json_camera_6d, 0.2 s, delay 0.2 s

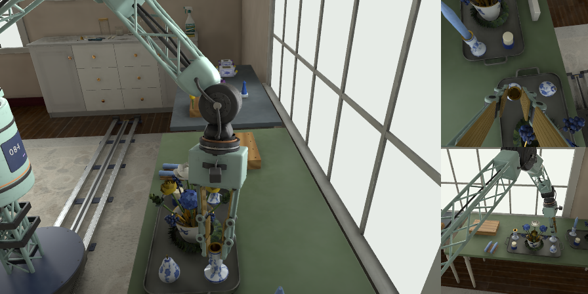R -12 235 777, -4 97 24, -97 -9 21, 32. Base. Camera 689, -3 -88 -48
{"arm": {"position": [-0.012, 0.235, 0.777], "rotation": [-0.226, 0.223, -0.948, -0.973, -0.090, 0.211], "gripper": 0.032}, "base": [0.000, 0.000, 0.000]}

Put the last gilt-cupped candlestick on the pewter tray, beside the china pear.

{"arm": {"position": [-0.011, 0.245, 0.783], "rotation": [-0.220, 0.225, -0.949, -0.975, -0.078, 0.208], "gripper": 0.026}, "base": [0.000, 0.000, 0.000]}
